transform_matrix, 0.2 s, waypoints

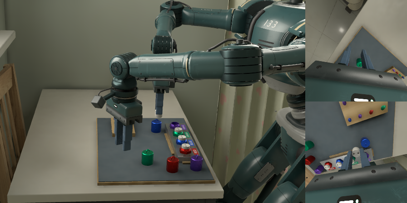R 407 -70 105, 0 0 -100, -7 -100 0, 23. L 541 210 115, 0 0 -100, 42 -91 0, 31. Base. Camera 625 1305 622, -13 -93 -33, -99 12 5
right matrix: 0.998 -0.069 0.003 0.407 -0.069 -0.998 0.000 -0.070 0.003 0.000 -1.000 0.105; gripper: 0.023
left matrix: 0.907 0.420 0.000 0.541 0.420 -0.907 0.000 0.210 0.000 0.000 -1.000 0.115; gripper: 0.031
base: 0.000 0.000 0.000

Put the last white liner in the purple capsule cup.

right matrix: 1.000 0.027 -0.009 0.363 0.026 -1.000 -0.002 -0.086 -0.009 0.002 -1.000 0.094; gripper: 0.013
left matrix: 0.909 0.416 0.001 0.541 0.416 -0.909 0.000 0.210 0.001 0.000 -1.000 0.116
